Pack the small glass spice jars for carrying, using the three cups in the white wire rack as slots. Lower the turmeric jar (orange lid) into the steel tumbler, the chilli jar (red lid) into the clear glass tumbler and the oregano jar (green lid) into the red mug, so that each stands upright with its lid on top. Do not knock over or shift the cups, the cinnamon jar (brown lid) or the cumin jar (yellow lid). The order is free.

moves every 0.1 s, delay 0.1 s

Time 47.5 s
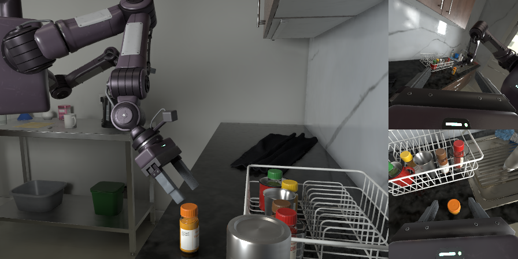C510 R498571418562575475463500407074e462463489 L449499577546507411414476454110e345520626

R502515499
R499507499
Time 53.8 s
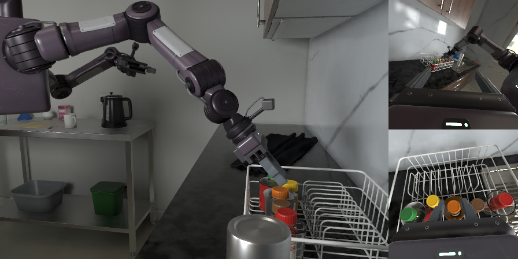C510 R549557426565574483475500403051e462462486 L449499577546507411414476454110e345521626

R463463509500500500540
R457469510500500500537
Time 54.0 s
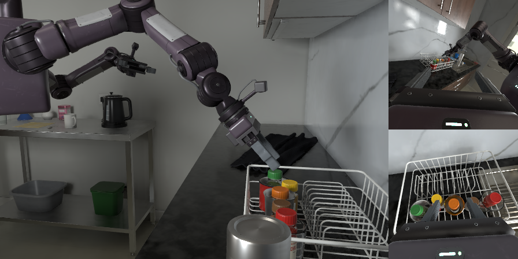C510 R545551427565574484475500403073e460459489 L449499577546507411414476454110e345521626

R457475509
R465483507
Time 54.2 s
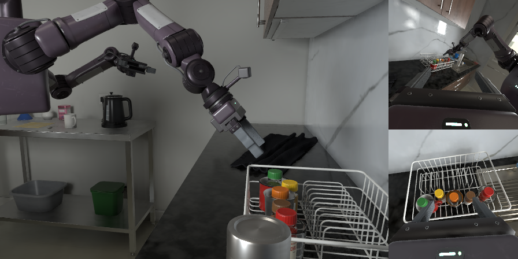C510 R533542430565574484475500403108e452450496 L448499577546507411414476454110e345521626

R476490505
R488496502
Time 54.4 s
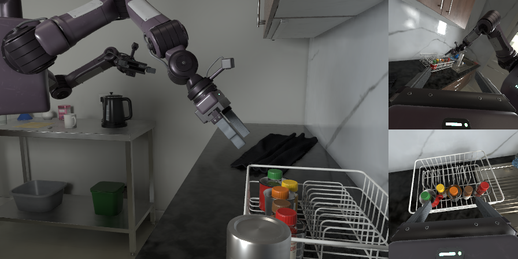C510 R527539432565574483475500403110e449448499 L448499577546507411414476454110e345521626

hold
hold
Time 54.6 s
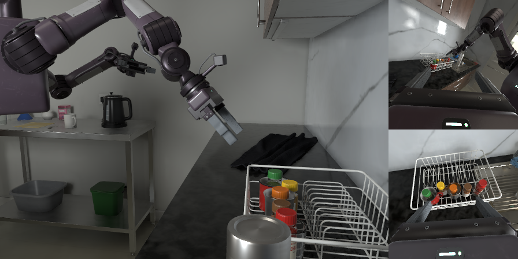C510 R525538432565574483475500403110e448448499 L448499577546507411414476454110e345521626

hold
R498499500
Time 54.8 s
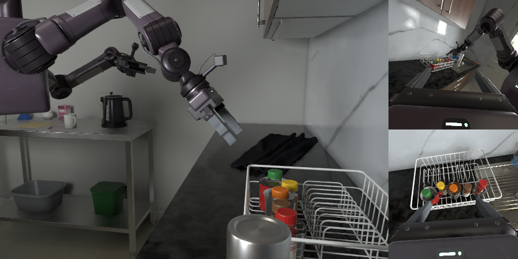C510 R525539432565574484475500403110e448448499 L449499577546507411414476454110e345521626

hold
hold
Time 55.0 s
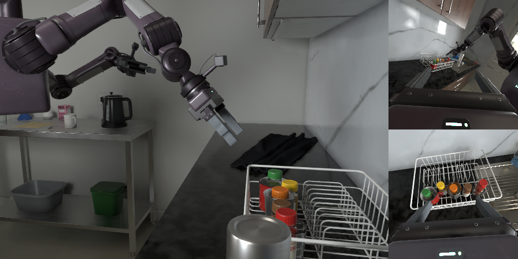C510 R525539432565574484475500403110e448448499 L449499577546507411414476454110e345521626

hold
hold
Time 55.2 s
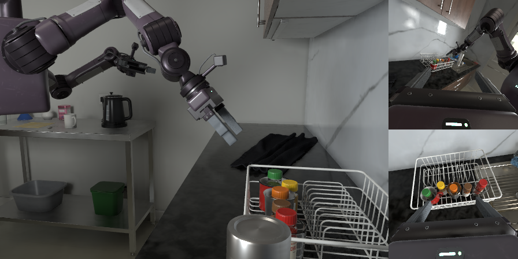C510 R525539432565574484475500403110e448448500 L448499577546507411414476454110e345521626

hold
hold
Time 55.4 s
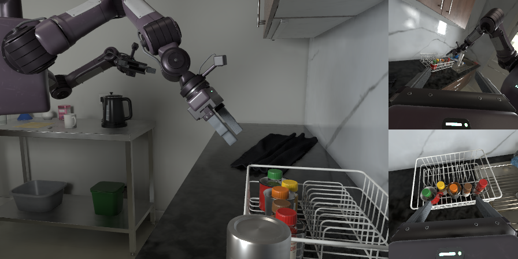C510 R525539432565574484475500403110e448448500 L449499577546507411414476454110e345521626

hold
hold
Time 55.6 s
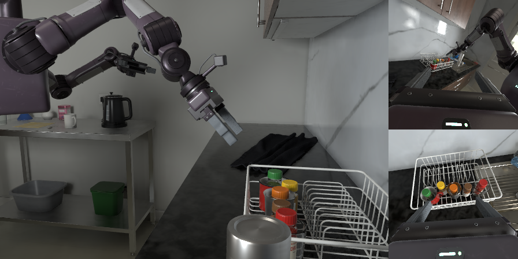C510 R525539432565574484475500403110e448448500 L449499577546507411414476454110e345521626

hold
hold
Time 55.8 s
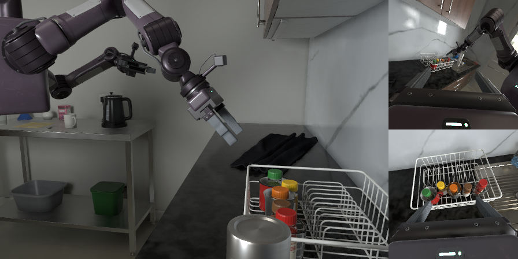C510 R525539432565574484475500403110e448448500 L449499577546507411414476454110e345521626

done
